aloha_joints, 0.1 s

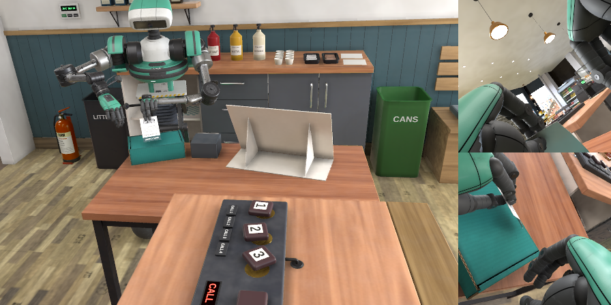R joints 80 54 -68 98 78 -62 5, 571 -170 159, 0 0 -100, 79 61 0, 16, tips 15 32 124, 23 62 125, 6 63 125, -10 40 66, -21 39 59. L joints 54 14 -76 98 -48 -84 84, 583 -35 173, 86 13 -50, -50 -6 -87, 0, tips 15 -40 123, 24 -50 125, 6 -51 125, -10 -43 56, -22 -42 51. Torso joints 242. Base. Camera 2357 170 814, -90 8 -43, 11 99 -5
[0.941, 0.238, -1.329, 1.704, -0.835, -1.462, 1.465, 0.00, 0.015, -0.040, 0.123, 0.024, -0.050, 0.125, 0.006, -0.051, 0.125, -0.010, -0.043, 0.056, -0.022, -0.042, 0.051, 1.388, 0.938, -1.194, 1.712, 1.361, -1.076, 0.081, 0.16, 0.015, 0.032, 0.124, 0.023, 0.062, 0.125, 0.006, 0.063, 0.125, -0.010, 0.040, 0.066, -0.021, 0.039, 0.059, 0.242, 0.000, 0.000, 0.000]

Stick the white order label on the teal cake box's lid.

[0.924, 0.233, -1.339, 1.662, -0.861, -1.444, 1.509, 0.00, 0.016, -0.051, 0.119, 0.022, -0.043, 0.122, 0.005, -0.043, 0.121, -0.010, -0.042, 0.056, -0.022, -0.042, 0.051, 1.398, 0.803, -1.190, 1.550, 1.422, -1.076, -0.099, 0.16, 0.015, 0.032, 0.124, 0.023, 0.062, 0.125, 0.006, 0.063, 0.125, -0.010, 0.040, 0.066, -0.021, 0.039, 0.059, 0.242, 0.000, 0.000, 0.000]
